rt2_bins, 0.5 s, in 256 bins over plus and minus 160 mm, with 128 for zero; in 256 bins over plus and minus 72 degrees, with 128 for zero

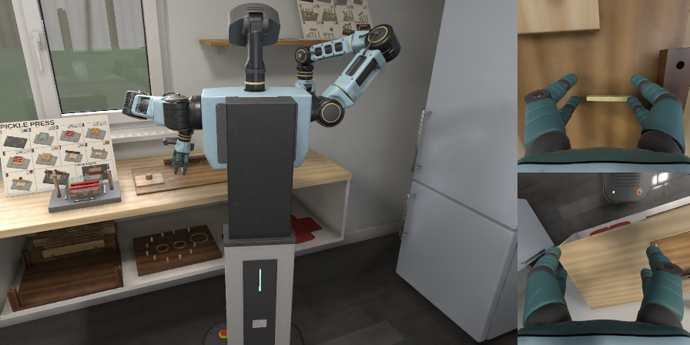R 347 -219 317, 0 0 -100, 0 100 0, 112, tips 19 -66 131, 19 66 131, -19 66 131, -19 -66 131. L 510 308 32, -4 23 -97, 98 22 2, 71, tips 19 44 131, 19 -44 132, -19 -45 131, -19 45 131. Base. Camera -1078 95 656, 92 -9 -38, -9 -100 1

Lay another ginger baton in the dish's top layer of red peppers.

0 128 128 128 128 128 128 0 128 128 128 128 128 128 128 128 128 128 128 128 135 130 148 128 128 128 58 128 133 128 128 122 127 128 122 128 128 135 128 128 128 128
